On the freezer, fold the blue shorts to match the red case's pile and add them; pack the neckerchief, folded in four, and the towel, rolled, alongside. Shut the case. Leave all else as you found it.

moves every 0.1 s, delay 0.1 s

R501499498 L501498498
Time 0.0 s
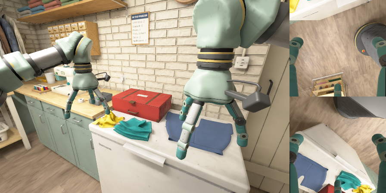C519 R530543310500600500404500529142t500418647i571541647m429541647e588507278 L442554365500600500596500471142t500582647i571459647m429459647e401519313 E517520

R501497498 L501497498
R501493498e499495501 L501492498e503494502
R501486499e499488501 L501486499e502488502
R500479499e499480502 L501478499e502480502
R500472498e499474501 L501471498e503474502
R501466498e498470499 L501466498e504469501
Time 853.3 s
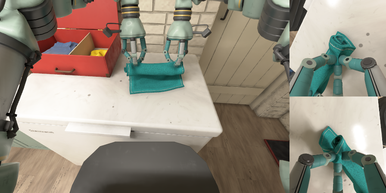C547 R529571362499596473418483445008t500489643i511509644m491505642e567513317 L488568358505596474410516541005t500510643i509494643m490494644e441513318 E500548

R502507508513501501500t500519489 L498509508513499501500
R503507507515501501500 L499509507515499501500t500482489
R503507507516500501500 L499509507516499501500
R503507507517500501500t500519488i476483481 L499508507517499501500
R502507507517500501500 L499508507517500501500
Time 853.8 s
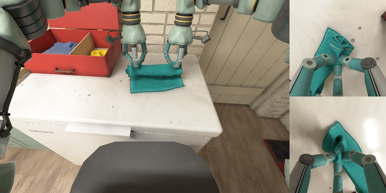C547 R529575366497600491418492444008t500489644i511509644m491506643e575513315 L488573362504600491410507543005t500510643i509494643m490494644e435512317 E500548

R502507507517501501500 L499508507517500501500
R502507507517501501500e519503494 L499509507517500501500
R502507507517501501500e518503494 L499509507517499501500
R502507507518501501500i476483481e518504494 L499508507518499502500
R502508507520501502500e520506494 L499508507520499502500
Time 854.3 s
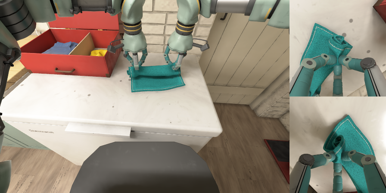C547 R529579370496599514418504444008t500489644i510509643m491505643e583514313 L488577366503599514410496543005t500509643i508494643m490494644e430512317 E500548

R502508507521500502500 L499507507521499502500
R502508507521500502500 L498507507521499501500
R502507507521500502500 L499507507520499501500
R502506507519501502500 L499507507519500501500
R502505505516501501500 L499506506516500501500
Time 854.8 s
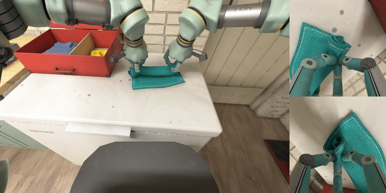C547 R530582374494591541417518447007t500489644i510509643m491505643e591517311 L489580371500591541410482539005t500509643i508494643m490494644e427512316 E500548

R501503504513500501500 L498504504513500501500i476515481
hold
L498500500505499500500
R501499499 Lm528516478
R501499499501501500500m525486481
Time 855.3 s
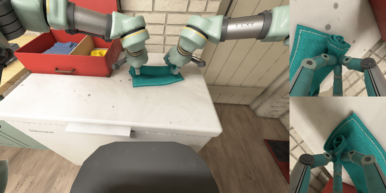C547 R530584376492583555417525450007t500489644i510508643m491505643e594519310 L489582373499583555410475536005t500510643i508494643m490494645e426512316 E500548

hold
hold
Rt500520488
R501500499502500500500 L498499499501500501500
R501502499504500500500 L498501499504500501500
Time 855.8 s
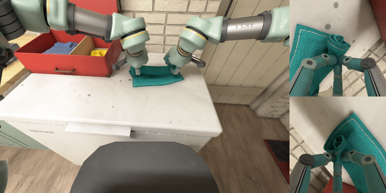C547 R530584377492583555417525451007t500488644i510508643m491505643e594519310 L489582373499583556410475536005t500510643i508494643m490495645e426512316 E500548

R502504498507501500500m525486480 L498504498507499501500
R502506497510501501500 L498507497510499501500e504501501
R501507496511501501500 L497508496511499501500e505501501
R501506494511500501500 L497507495511499501500
R501504492509500501500 L497505493509499500500t500481488
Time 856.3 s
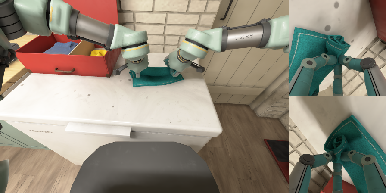C547 R530586376492576564416530454007t500488644i510508643m491505643e596521310 L489584373498576565410470533005t500510643i508494643m490495645e428512316 E500548

R500503490507500501500 L497503491507499500500
R500502488505501500500 L497502488505500500500
R500502487504501500500 L497501487504500500500m528516477
R500501487503501500500i476484482e501500500 L496501487503499500500
R500501487e502499499 L496501487503499500500
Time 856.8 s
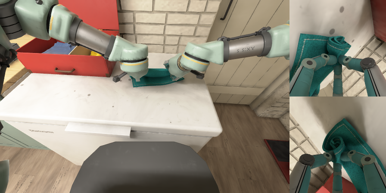C547 R530587373491570571416533457007t500488644i510508643m491505643e598523310 L489586369498570571410467530005t500510643i508494643m490495645e428512316 E500548

R500501488502500500500e500500500 L497502488
R500501488e500501500 L497502488
R500501488e501501500 L497502488
R500501488501501500500e501501500 L496501488501499501500
R501501490e501501500 L497501490
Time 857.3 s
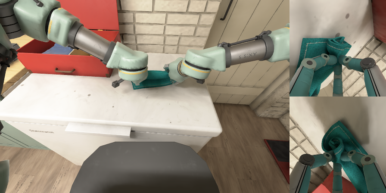C547 R529589368491569572416534457007t500488644i510508643m491505643e598523309 L488587365498569573410467529005t500510643i508494643m490495645e429511316 E500548

R501501491 L497500492
L497500494
hold
hold
R501499498500500500500
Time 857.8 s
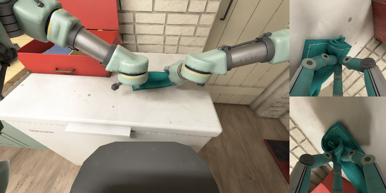C547 R529589366491568573416534458007t500488644i510508643m491505643e598523309 L488588362498568573410466529005t500510643i508494643m490495645e430511316 E500548

hold
hold
R501499497 L497499497
R501499495 L497500495
R501500492 L497500493
R501500490 L497500491
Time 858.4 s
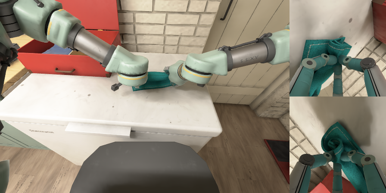C547 R529589365491568573416534457007t500488644i509508643m491505643e598523309 L488588362498568573410466529005t500510643i508494643m490495645e430511316 E500548

R500500489 L497500490
R500500489 L497501489
R500500488 L496501489
R500501489 L496501489
R500501490 L497501490
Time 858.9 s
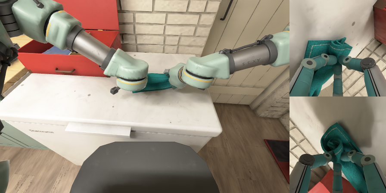C547 R529590361491568573416534458007t500488644i509508643m491505643e598523309 L488589358498568573410466529005t500510643i508494643m490495645e430510316 E500548

R501500492 L497500492
hold
hold
R501499498
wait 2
Rt500518489i478485484m523488483 Lt500484490i478514484m525514480
Rt500508496i489491494m512494493 Lt500494497i489507494m514507491
Rt500496501i503499501m498502501 Lt500506502i504499502m499499500
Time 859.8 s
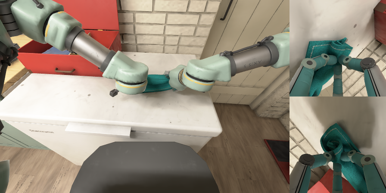C547 R528590359491568573416534458007t500488644i510508643m490504643e598523309 L488589356498568573410466529005t500510643i508494643m490495645e431510316 E500548

Rt500492502i508501503m492505503 Lt500510503i509496503m493496501
Rt500492502i508501503m492506503 Lt500510502i510495503m492495501
Rt500494501i507501502m493506502 Lt500507502i509495503m493496501
Rt500498501i504501502m495505502 Lt500502500i503498501m497498500
Ri501500500 Lm500500501
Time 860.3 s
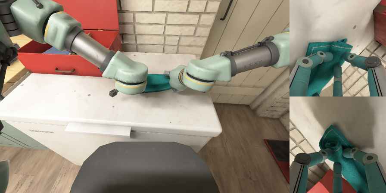C547 R529590359491568573416534458026t500479647i518510647m482510647e598523309 L487589356497568573410466528026t500521647i518489647m482489647e430510316 E500548

Ri500501500m497503501 Lt500501500i500500499m500500501
Rt500500499i500500499 Lt500501500m500500501
R499498498t500498500i501501500m497503500 Lt500502500i502499500m499499499
Rt500498500 L500498498m499499499
R499497498t500497500i502501500m498502499 L500497498t500502500i502499500m498499499
Lm498499500
R499496498t500498500i502501500m500499500 L499496498t500502500i502499500m498499500
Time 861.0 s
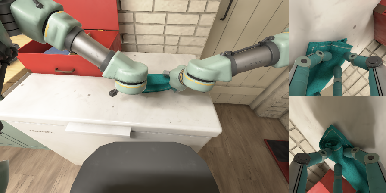C547 R529590359491568573416534458032t500477647i519511647m477514647e598523309 L487589356497568573410466528029t500523646i520489646m481489646e431510316 E500548

R499496498m501499500
R499495498499500500500t500499500i502501500 L499495498499500499500t500502500m498499500
R500493498496500500500t500499500 L499493498496500499500t500501500e493497497
R500491498492500500500t500498500m499500500e501490495 L499490497493501498500t500502500i502499500e488495495
R500488497489499500500 L499488497489501498500t500501500
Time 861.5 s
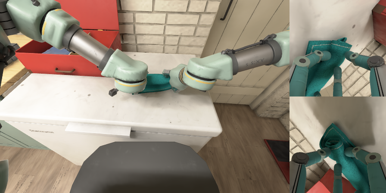C547 R529589358491569572416533457035t500475647i522512647m478513647e599522308 L487588355497569572410467529034t500525646i521488646m478487646e430509315 E500548

R499486497486499500500t500498500i502501500 L499486497486501498500t500502500i502499500m498499500
R499485498483499499500 L499486499483501498500
R499485501482500499500t500498500i502501500m498501500 L500486501482501498500t500502500i502499500m498499500
R498485503481500498500 L500486503481500498500
R498486504481500498500t500497500i502501500m498502500 L500487504481500499500t500502500i502499500m498499500
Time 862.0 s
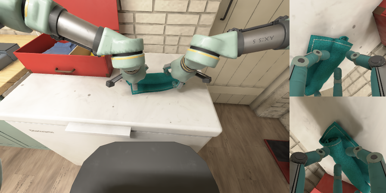C547 R529584358491582556416525451039t500473647i524514647m476513647e599516306 L487583355500582557410475535039t500528647i524486646m476486646e423507313 E500548

R499486505481499498500t500498500i502501500 L500487505481500499500
R499487506481499499500t500497500i503502500m498501500 L501488506482501499500t500503500i502499500m497499500
R500487508482500499500i502501500 L501489507482501499500t500502500i502499500m498499500
R500488510482500498500t500498500i502501500m497501500 L501489509481501499500t500503500i503499500m498499500
R500489511482500498500 L501490511481500499500i502499500
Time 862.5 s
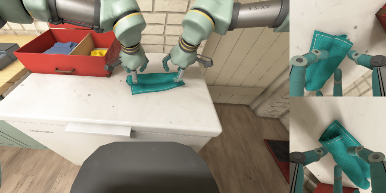C547 R529580360493594532417513446045t500469647i527515647m474515647e594513307 L487579356501594533410487541045t500531647i526485647m473485647e422508313 E500548

R500491513482499498500t500498500i502501500m498501500 L501491513482500499500t500502500i502499500m498499500
R500492513482499498500 L501493513483500499500
R500493513484500499500t500498500i502501500m499501500 L502495513485501499500t500501500i501499500m498499500
R499494511488500499500 L501496511488501499500t500501500i501499500m499499500
R499496508492500499500 L501497507491500499500
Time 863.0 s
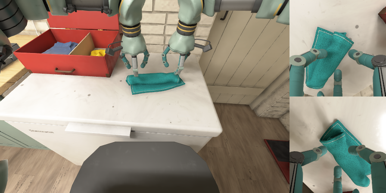C547 R529576364496600507418501443050t500467647i529516647m471516647e583512312 L488576361503600508410499543050t500533647i529484647m471484647e429511316 E500548

hold
hold
L500498499
R500498499500500500500
hold
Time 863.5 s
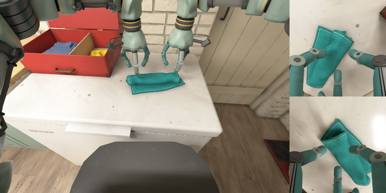C547 R529576366497600500418497443052t500466647i530517647m471517647e578512314 L488576363504600500410503543052t500534647i529483647m471483647e432512317 E500548

hold
R499500501499500500500 L499500501499500500500
R499502503497499500500t500499500i501501500m499501500 L500502503497500500500t500501500i501500500m499499500
R498504506495499499500 L500504506495500500500
R498506509493499499500t500499500m498501500 L500506508493500500500t500502500i501499500
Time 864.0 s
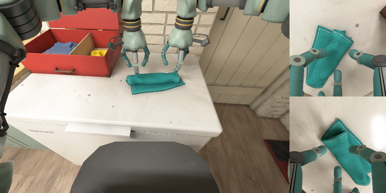C547 R529576367497600498418496443053t500465647i530517647m471517647e577513314 L488576364504600498410504543053t500534647i530483647m470483647e433513317 E500548

R498508511491499499500 L500508510492499500500t500501500i501499500m499500500
R498509511490499499500t500499500i501501500 L500509510491499499500t500501500i501499500m499499500
R498510511490499499500 L501510509490499499500t500501500
R498510509490499499500t500498500i502501500m499501500 L500510508490499499500i501499500m498499500
R498510508490499498500 L500511507490499499500t500501500i501499500
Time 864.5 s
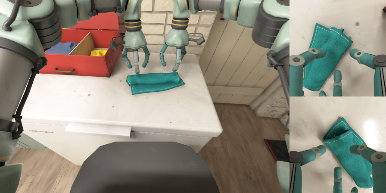C547 R529580372498599485419490443056t500464647i531518647m469518647e567517319 L489580368504599486409510541056t500536647i531482647m469482647e441518320 E500548

R498511507490499498500t500498500 L500511505490499499500t500501500i502499500
R499512505490499498500 L500511503490499500500t500501500
R499511503491499499500 L500511502491499500500
R499511500493499499500 L501511500493499499500
R497511498496499500500e455546504 L501511498495500499500
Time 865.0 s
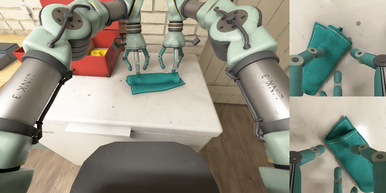C547 R528585375501595470419483444059t500462647i532519647m468519647e549528323 L489585370505596472409516538059t500537647i533481647m468481647e454527322 E500548

R497511496498499500500e473534502 L500512497
R498512495e491518502 L499513496
R501512494e509503503 L499513495
R502512493e517496503 L499512494
R501510493e517496502 L499510495
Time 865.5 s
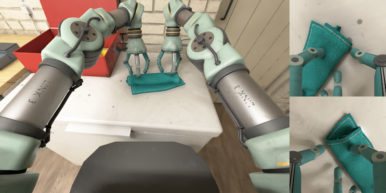C547 R528590375501594467419481444059t500462647i532519647m468519647e539539325 L489590370506595468409518537059t500537647i533481647m468481647e459534323 E500548

R500507494e512499500 L499508495
hold
hold
hold
Ri499501499m499500499
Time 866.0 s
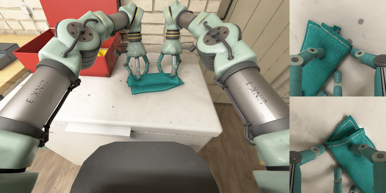C547 R528593375501595467420482444060t500462647i533519647m468519647e545537325 L489593370506595468409518537059t500537647i533481647m468481647e456534324 E500548

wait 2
R500500496i498501500 Li499501500
L499500496
L498500495
hold
Ri498500501
hold
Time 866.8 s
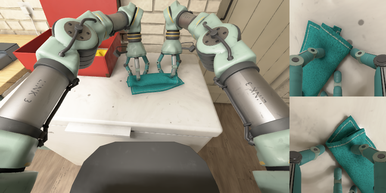C547 R528593375501594467420482444060t500462647i533519646m467519646e544537325 L489593369506595468409518537059t500537647i532481647m468481647e455534324 E500548

hold
R501499495500500500500t500503500i497498500m502499500 L499499495499500500500t500497499i497502499m503502499
R501499493t500508498i491495497m509495498 L499499494498500500500t500493498i491506497m509505497
R501499493499500500500t500504500i496498500m504498501 L499500494497500500500t500498499i497502499m503502499
R501499492499500500500t500507498i491495497m508495498 L500500494496500500500t500489498i486508496m514508496
R500499493t500502501i499500501m500500501 L500500494496500499500t500480493i476514489m524514489
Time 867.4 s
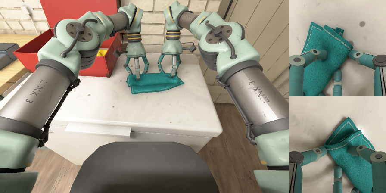C547 R528593374501594466420481444049t500468646i529516646m472516646e546536325 L489593369506594466409519537048t500533645i527484645m473484645e456534324 E500548

R500499493499500500500t500507498i492495498m508495497 L500499493496500499500t500474490i470518484m530517484
R501499493t500515495i481489493m519489492 L500499492496500499500t500479491i475515485m524514486
R501499493t500525489i470482483m531482482 L499499492496500500500t500487496i482510491m516508493
R501499493499500500500t500522490i472484484m527485484 L499499492497500500500t500490497i485508493m513506495
R501499493t500516493m519489489 L499499492497500500500t500488495i483510490m516508492
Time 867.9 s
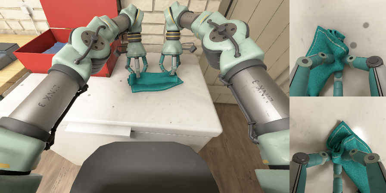C547 R528592372501594465420480444010t500486640i512507640m490505639e548535325 L489593367507591460409522535014t500516642i513493642m488494640e461538323 E500548

R502499493t500511496i483490491m516492492 L498499492t500488495i483510490m516508492
R501499493499500499500t500512495i483489490m517491491 L498499492
R502499493i483489490 L499498492t500487495
Rt500511496i485491492m515492492 Li483510490
Rt500507497i490493495m510495495 L498498494t500489495i484509491m515507493
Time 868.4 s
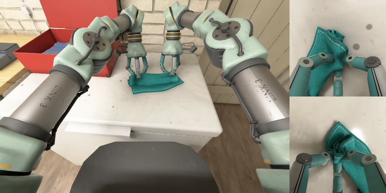C547 R528592371502593463419480444008t500487642i510506642m491505641e549534325 L490592366507591458409523535013t500516643i513492643m488494642e462539323 E500548

Rt500504499i494496498m506497498 Lt500491496i487508493m513506495
R501500496t500502500i496497499m503499499 L498499495t500493497i489507494m510505496
Rt500503499i495496498m505497498 Lt500491496i487508493m512506495
Rt500512494i485490491m515492491 Lt500482490i477514484m522512486
Rt500520488i476485482m524487482 Lt500479488i474516481m525513483
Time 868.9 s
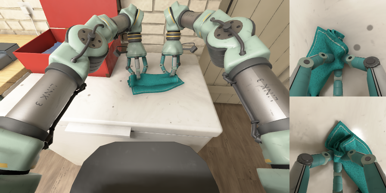C547 R528592371502593463419480444009t500486644i511507643m490505643e550533325 L489592365507591458409523535014t500516644i513492644m488494643e460537323 E500548

Rt500520488 Li474516480m525514482
Ri476485482m524486482 Lt500480488
R501500497500500500500 Lt500480488i474516480m525514482
hold
Ri476485481m524486481
Rt500519488
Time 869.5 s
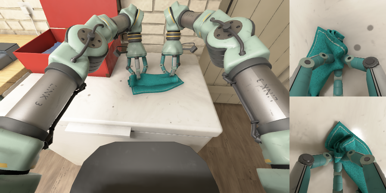C547 R528592371502593463419479444006t500488643i510507643m491505643e550534325 L490592365507591458409523535012t500515644i512492644m488494643e460537324 E500548

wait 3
R502499496502500500500 L497498496503500500500
R502496496504500500500 L498496495506500501500
R502493495507500501500 L498492494510500501500e463479501
R501490494510500501500 L499490494513499501500
R501489494513500502500 L498488494516499501500
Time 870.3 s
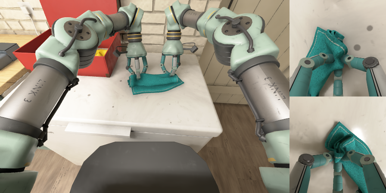C547 R528591370501594466420481444006t500489643i509507643m491505643e554531324 L489591365506593463409521536012t500514644i512492644m488494643e453533324 E500548

R501488495515500502500 L499487494518499501500
R501489495517501503500 L499487494519500501500t500480488
R501488495519501503500 L499487495521500501500
R500489495520501503500 L499488495522499501500
R500489496522500503500 L499488495522499502500
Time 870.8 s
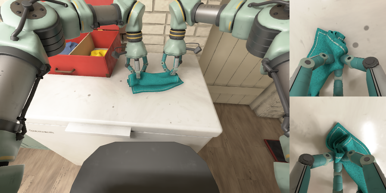C547 R528588369499599486420490441006t500489643i509507643m491505643e571524320 L489588364504599486409510540011t500514644i511492644m488495643e437523322 E500548

R500490496523500503500 L499489495523499502500m526513482
R501491495523500503500 L499491495523500502500
R501493495523501503500 L499493495523500502500
R500495495523501502500 L499495495522500502500
R500497496523501502500i477485482 L499497495522499502500
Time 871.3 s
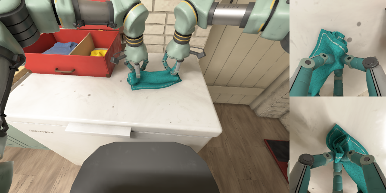C547 R528585369495598517420506441006t500489643i509507643m491505643e586521315 L489584364501598518408494540011t500514644i511493644m488495643e428517318 E500548

R500498496523500502500 L499498495522499502500t500480488
R500499495522500503500 L499499495523499502500
R500500495522500503500 L499500495523499502500
R501501495521500503500 L499500495522499502500
R501501496520500502500 L499500496520500502500
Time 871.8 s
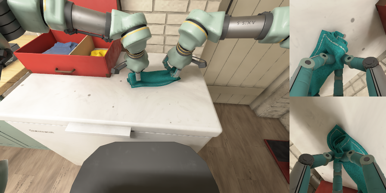C547 R528584368492588547419521446005t500489643i509506642m491505643e596522310 L489584363498588547409479535011t500514644i510493643m488495643e426512316 E500548

R500501496517500502500 L499500496517500502500e509495499
R500500497514501502500 L499500497513500501500e509495499
L499500497509499501500m527513481
L498499498i476515482
R500499499502500500500
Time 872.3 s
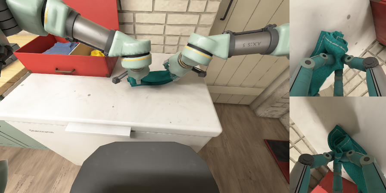C547 R528585368489575565418530452005t500488643i508506642m491504643e600525309 L489584363496575566409470529011t500514644i510493643m487495643e429509315 E500548

hold
L498499499500500500500
hold
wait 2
R500498501501500500500 L499499500502500500500
R500498502503500500500 L499499502505500500500
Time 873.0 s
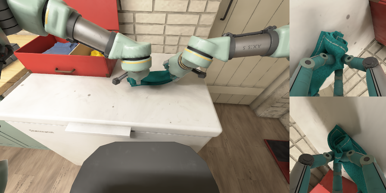C547 R528585368489574566418530452005t500488643i508506642m491504643e600525309 L489584363496574567409469528011t500514644i510493643m488495644e429509315 E500548

R501498504504500500500 L499499503508500501500
R501499506506501500500 L500499505510499501500
R501499508507501501500 L500499507512499501500
R501499508508501501500 L500499508514499501500
R501499509508500501500 L499500508515499501500
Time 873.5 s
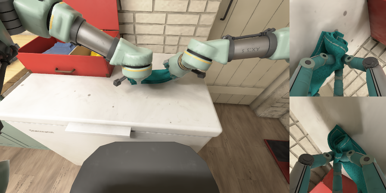C547 R528584370489570570418533454005t500488643i508506642m491504643e600527309 L489584365495567574410466525011t500514644i510493643m488495644e432509316 E500548

R501499509508500500500 L500500508515500502500
R501500509508500501500 L500500508514500501500e520501502
R501501508507501501500 L500500508513500501500e529493497
R501501507506501501500 L500499507511499501500e531488495
R501500505505500500500 L500498505508499502500e528489494
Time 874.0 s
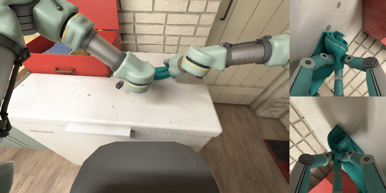C547 R528585374488562577417536458005t500488643i508506642m491504643e601530310 L490584369494551586410460517010t500514644i510493643m487496644e439509316 E500548

R501499503
hold
Lt500479488
hold
hold
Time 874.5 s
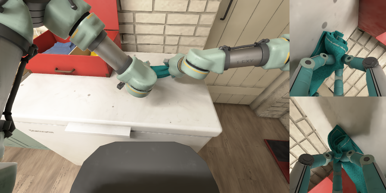C547 R528585376487559580417538459005t500488643i508506642m491504643e601532310 L490584371492545589411457514010t500514644i510493643m487495644e447506314 E500548

L499498499
Rt500517490i480487486m522488484 Lt500482489i478514484m525512483
Rt500508496i491493495m511495493 L498499499t500491496i489508494m514505493
R499499498t500496501i504501502m497503501 L498499497499500499500t500503501i503500502m500497501
R499499496499501500500t500492502i509504504m492506503 L497500495t500507502i508497504m495494503
R499499494498500500500t500492502i510504504m491506503 L497500492497500499500t500506501i508497503m495494502e488505503
R498499492497500499500t500493503i509504504m492505503 L498500489496500499500t500505501i507497502m495495501e486506504
R498499490496500499500t500498501i503502501m497502501 L498500486494500499500t500502500m497498500e484507504
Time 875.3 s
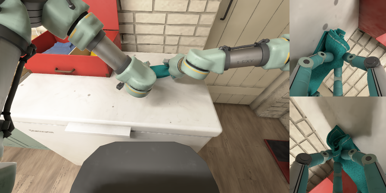C547 R529585375488560579417537459020t500481646i515509645m485509646e601531310 L489584370492546588410458514023t500520647i517490647m483490647e445506315 E500548

R498500489496500499500i500500501m500500501 L498501485494501499500t500499500i501500500m499500500e484506504
R498502489495500499500i499500500m501500500 L498502484493501499500t500499500e486507503
R498503490495500500500 L498503484493500499500i498501499m501501500e485509504
R498504491496500500500t500499500i500500499m500500499 L498504485493500499500t500501500i499500499m500500499
R498503492496500500500 L499503488493500499500m499500500
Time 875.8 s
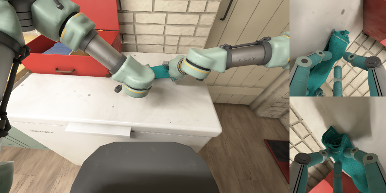C547 R528586371488565575417536457026t500479647i518511647m482511647e601530310 L489585364493554584410460519028t500521647i520489647m481489647e439508316 E500548

R499502493m499500500 L499502491494500499500m499500500
Ri501500500 L499501494
hold
hold
hold
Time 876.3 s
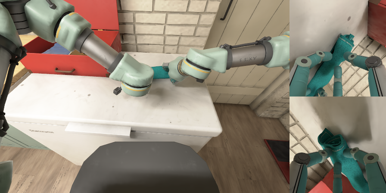C547 R528587369488567573417534456027t500478647i518510646m481510647e601530310 L489587361494560580410463521028t500522647i519489646m480489647e436509316 E500548

hold
hold
L499498500
R498498500 L500498502
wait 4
R499495496498500499500t500499500i502501500m499501500 L499495494498500500500t500502500i502499500m499499500
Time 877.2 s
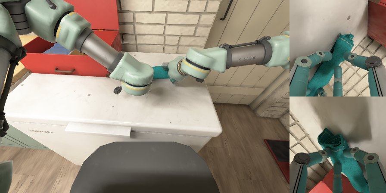C547 R528587369488567573417534456027t500478647i518510646m481510647e600530310 L489587361494560580410463521028t500522647i519489646m480489647e436509316 E500548

R500491492496500499500t500496500i504502500m497502500 L499491490495500500500t500504500i504498500m497498500
R501485487493500499500 L500485489490500499500t500505500i504497500m496497500
R503482483491500499500t500497500i503502500m497502500 L501481491487500499500
R506478481489500499500t500498500m498502500e505479489 L503477495483501498500t500505500i505497500m495497500
R509476480487500498500t500498500i502502500m497502500 L505476498480501498500i504498500
